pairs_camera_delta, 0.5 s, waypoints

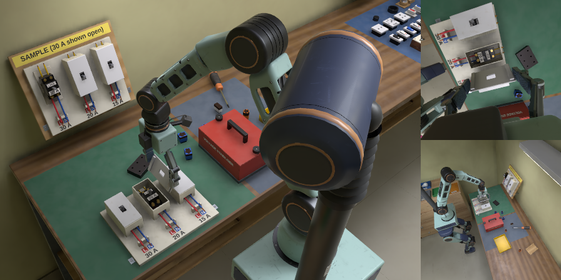R -139 86 1310, -1 70 72, -62 -57 54, 111. Base. Camera 1920, 1 -70 -71

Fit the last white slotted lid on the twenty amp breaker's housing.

position x=+81 y=-36 z=+22 rotation rx=+11.0 ry=+10.7 rz=-10.4 grip=-4 | base forward=+0 left=+0 turn_left=+0.0
